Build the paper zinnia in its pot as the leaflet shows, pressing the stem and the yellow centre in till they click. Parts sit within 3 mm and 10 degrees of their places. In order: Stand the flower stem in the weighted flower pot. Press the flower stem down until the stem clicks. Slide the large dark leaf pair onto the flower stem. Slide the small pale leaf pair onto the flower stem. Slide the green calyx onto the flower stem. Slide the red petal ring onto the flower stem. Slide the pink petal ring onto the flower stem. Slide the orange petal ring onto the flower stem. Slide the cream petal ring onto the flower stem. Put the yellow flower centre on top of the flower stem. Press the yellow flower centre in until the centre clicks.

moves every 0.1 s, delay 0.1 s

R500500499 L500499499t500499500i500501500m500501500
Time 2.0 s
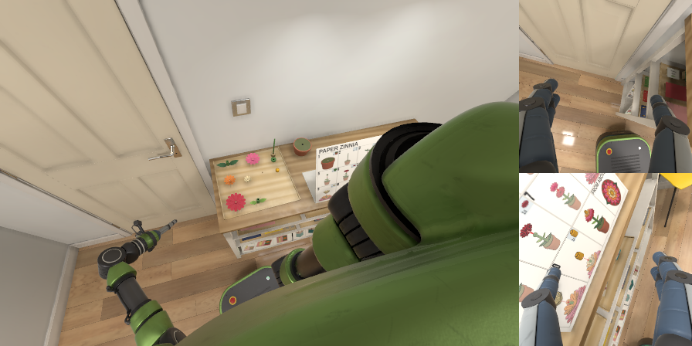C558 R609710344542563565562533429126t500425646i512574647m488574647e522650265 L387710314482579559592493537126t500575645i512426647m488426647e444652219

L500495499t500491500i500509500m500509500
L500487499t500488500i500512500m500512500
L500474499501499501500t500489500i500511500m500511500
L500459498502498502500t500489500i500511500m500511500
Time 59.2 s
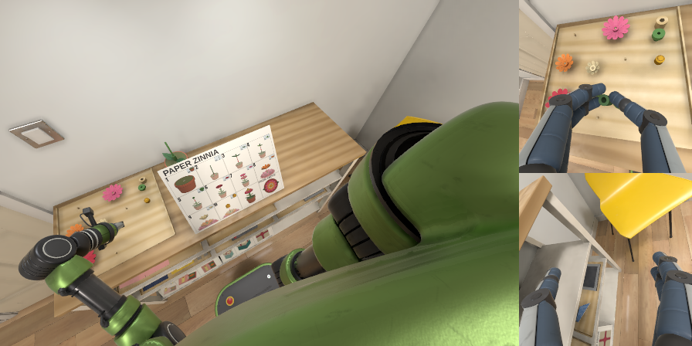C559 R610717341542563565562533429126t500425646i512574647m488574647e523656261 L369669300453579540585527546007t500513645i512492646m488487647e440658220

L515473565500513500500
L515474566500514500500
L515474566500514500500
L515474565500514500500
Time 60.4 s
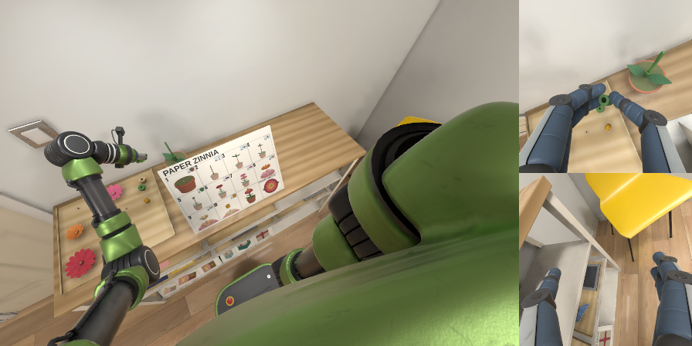C559 R610717340542563565562533428126t500425646i512574647m488574647e523656261 L384647358474579555596527507007t500513645i512492646m488488647e419641263

L539492546500517500500
L541496540501517500500
L536498530501514500500
L529500521501511500500
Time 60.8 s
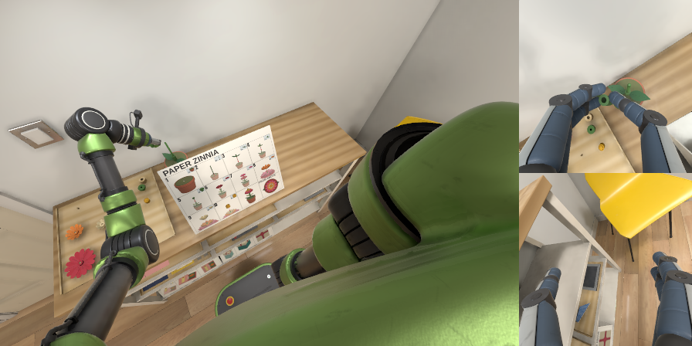C559 R610717340542563565562533428126t500425646i512574647m488574647e523656261 L397644376485579559595527488007t500513645i512492646m488488647e419633274

L518500511
L510500505500504500500
hold
hold
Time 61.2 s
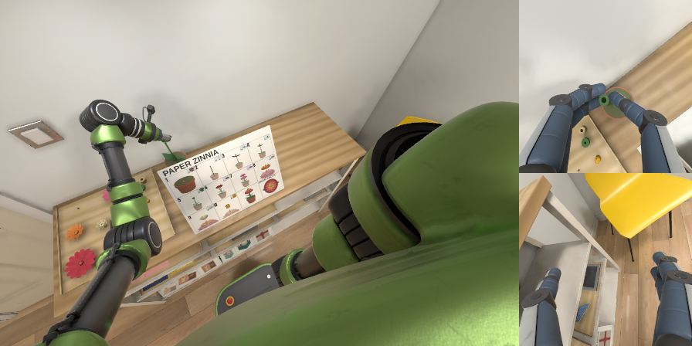C559 R610717340542563565562533428126t500425646i512574647m488574647e523656261 L404644381490579560594527479007t500513645i512492646m488488647e421631277

hold
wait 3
L500502498501500501500
L500505497502500502500
L500507497
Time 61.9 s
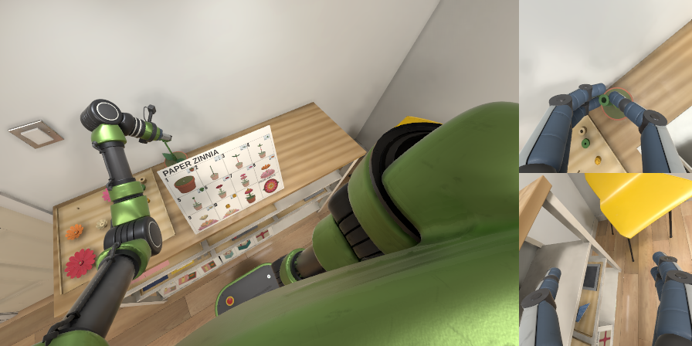C559 R610717340542563565562533428126t500425646i512574647m488574647e523656261 L405645381491579561594528478007t500513645i512492646m488488647e421630278

L500508498
L500511499
L500516499
L500523499500501500500
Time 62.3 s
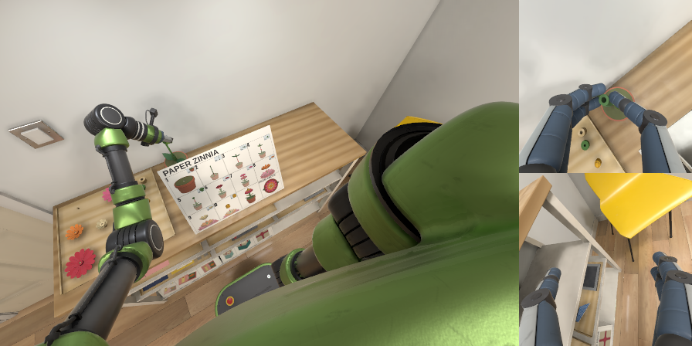C559 R610717340542563565562533429126t500425646i512574647m488574647e523656261 L405647381490578562593529478007t500513645i512492646m488488647e422632276

L500529498500502500500
L500533498500504500500
L500535498500506500500
L500535498500507500500
